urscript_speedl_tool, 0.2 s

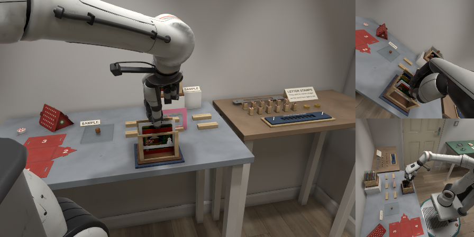R -69 312 646, 0 100 8, -23 -8 97, 0, tips 21 56 176, 34 75 178, 9 74 178, -14 61 79, -31 60 72. Base. Camera 450, -1 43 90, 100 2 0

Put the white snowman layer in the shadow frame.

speedl(in_tool([0.001, -0.002, 0.049, -0.01, -0.02, -0.01]), a=5)
rq_move(255)
set_thumb([0.000, 0.000, 0.000])
set_index([0.000, 0.000, 0.000])
set_middle([0.000, 0.000, 0.000])
set_ring([0.000, 0.000, 0.000])
set_little([0.000, 0.000, 0.000])
set_base([0.000, 0.000, 0.00])
